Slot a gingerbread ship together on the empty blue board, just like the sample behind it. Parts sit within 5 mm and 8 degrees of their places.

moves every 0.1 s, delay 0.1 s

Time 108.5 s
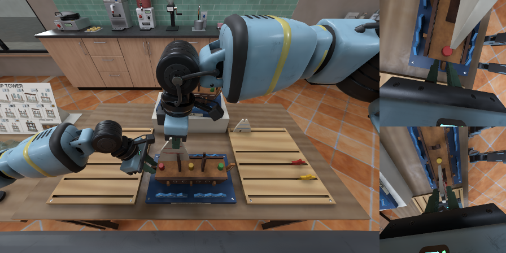C547 R492576307491600501498501400020e574514296 L466619307540592499497500400020e376568273 E500547

R504479500
R514485500e513490494
R525494500
R540504499499500499500
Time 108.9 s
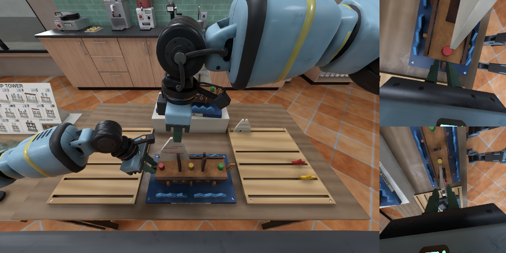C547 R494569307490600501498501400020e576511295 L466619307540592499497500400020e376568273 E500547

R551510499
R557516499500500499500
R560519498e553512481
R560522498500500498500e552515478
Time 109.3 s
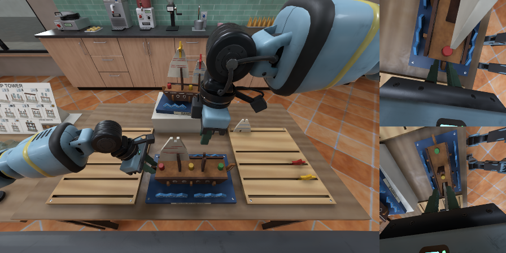C547 R517573306491600501498501400020e601515287 L466619307540592499497500400020e376568273 E500547

R560522498e549515474
R560523498499500498500
R559523499500500498500
R559525498500500498500
